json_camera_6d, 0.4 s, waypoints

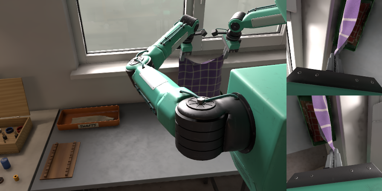R 427 -207 1244, -1 61 79, -10 -79 60, 2. L 201 -193 1236, -1 61 79, 10 79 -60, 2. Base. Camera 829, -4 -85 -52
{"right": {"position": [0.427, -0.207, 1.244], "rotation": [-0.995, 0.069, -0.071, -0.098, -0.792, 0.602], "gripper": 0.002}, "left": {"position": [0.201, -0.193, 1.236], "rotation": [0.995, -0.074, 0.073, 0.103, 0.791, -0.603], "gripper": 0.002}, "base": [0.000, 0.000, 0.000]}

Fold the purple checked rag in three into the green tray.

{"right": {"position": [0.426, -0.201, 1.265], "rotation": [-0.995, 0.073, -0.070, -0.100, -0.804, 0.586], "gripper": 0.000}, "left": {"position": [0.200, -0.190, 1.260], "rotation": [0.994, -0.075, 0.075, 0.104, 0.805, -0.584], "gripper": 0.000}, "base": [0.000, 0.000, -0.001]}
